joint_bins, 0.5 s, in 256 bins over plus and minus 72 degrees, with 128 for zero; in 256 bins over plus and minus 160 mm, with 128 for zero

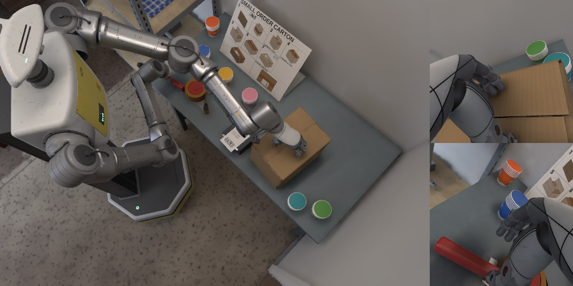R joints 33 -7 -84 91 0 -78 59, 365 273 103, 0 0 -100, 76 65 0, 57, tips 13 14 134, 25 88 135, 6 88 135, -11 88 131. L joints 78 -2 -82 46 56 -43 42, 742 -233 219, 2 -3 -100, -81 59 -3, 73, tips 11 -7 133, 25 -96 135, 6 -96 135, -11 -96 131. Torso joints 869. Base. Camera 477 -538 1374, 0 32 -95, 98 -21 -7

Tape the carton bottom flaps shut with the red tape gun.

132 130 122 124 130 133 135 141 128 128 128 128 128 128 128 128 128 128 128 128 128 128 128 128 128 128 128 189 128 128 128 128 128 128 129 128 127 128 128 128 128 128 128 128
